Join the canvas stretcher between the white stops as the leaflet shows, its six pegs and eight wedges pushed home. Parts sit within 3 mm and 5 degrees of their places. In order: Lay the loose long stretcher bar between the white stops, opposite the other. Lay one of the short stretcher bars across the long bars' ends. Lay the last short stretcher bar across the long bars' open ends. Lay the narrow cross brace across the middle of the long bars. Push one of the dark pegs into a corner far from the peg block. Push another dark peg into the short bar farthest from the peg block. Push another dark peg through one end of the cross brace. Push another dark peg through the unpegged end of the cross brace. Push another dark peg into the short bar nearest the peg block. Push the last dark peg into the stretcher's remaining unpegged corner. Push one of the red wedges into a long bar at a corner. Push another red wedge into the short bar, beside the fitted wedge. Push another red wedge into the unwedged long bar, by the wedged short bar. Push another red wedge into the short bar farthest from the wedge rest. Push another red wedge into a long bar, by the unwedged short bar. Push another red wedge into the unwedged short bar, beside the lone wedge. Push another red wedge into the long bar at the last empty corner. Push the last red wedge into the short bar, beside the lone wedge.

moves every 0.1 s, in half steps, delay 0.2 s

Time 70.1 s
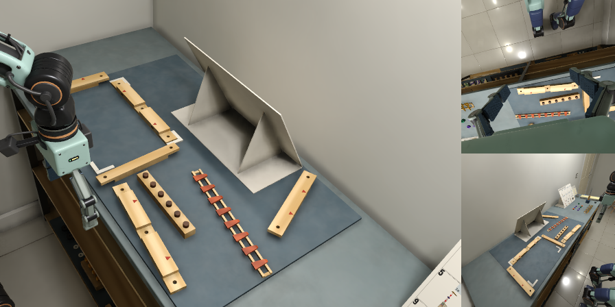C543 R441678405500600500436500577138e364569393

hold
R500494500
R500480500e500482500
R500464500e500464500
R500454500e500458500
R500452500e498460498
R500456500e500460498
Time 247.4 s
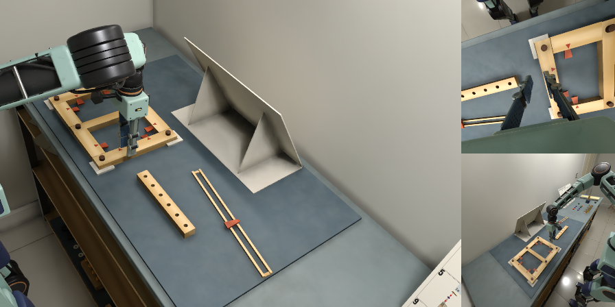C543 R454722494493600497440499580031e458607420

R595500431500506498500
R593500432500506498500
R595500431502504496500
R595500429502504496500
R593500432500504496500
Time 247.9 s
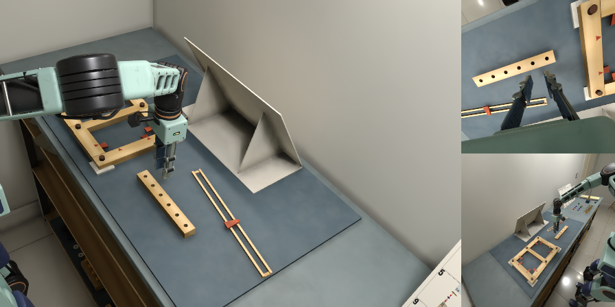C543 R483722473496600499444498583031e457610401

R593502434500506496500
R595500431500506496500
R591500432502504496500
R584502439502504496500
R569516452
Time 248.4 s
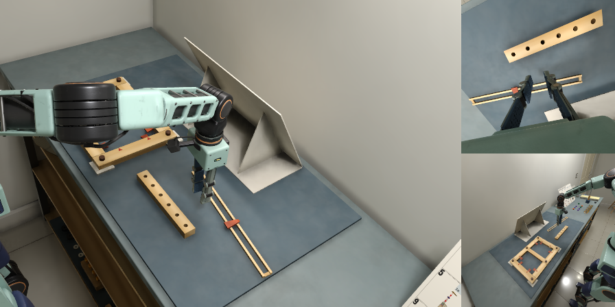C543 R509722454498600500448499586031e457617394

R551530466500502496500
R526536483
R508530495
R500516500
R500506502
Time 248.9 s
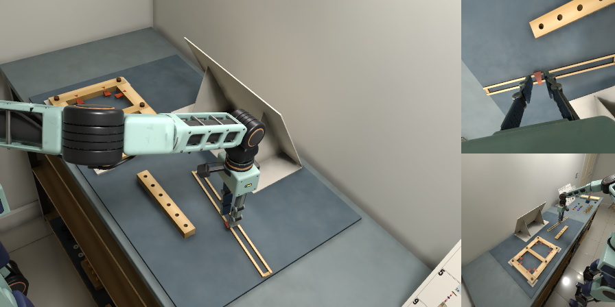C543 R523727445499600501450498587031e459625393

hold
R500500500
hold
R500506500
R500512500
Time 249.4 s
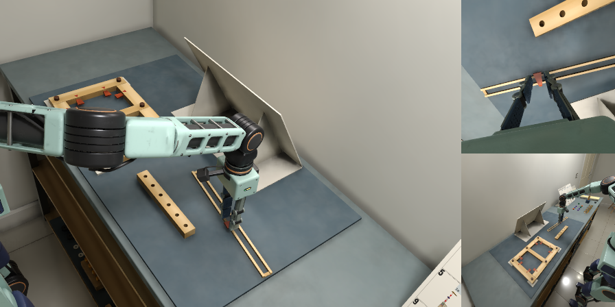C543 R523730445500600501450499587031e459626393

R500514500
R500510500
R500506502
hold
hold
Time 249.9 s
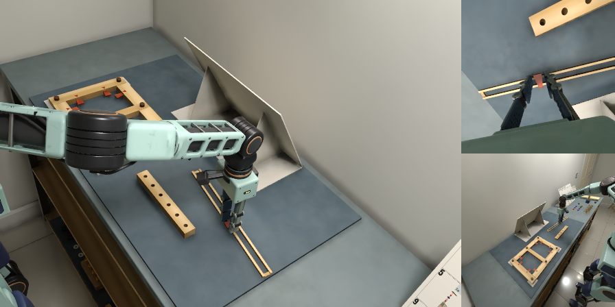C543 R523732445500600501450499587031e460627394

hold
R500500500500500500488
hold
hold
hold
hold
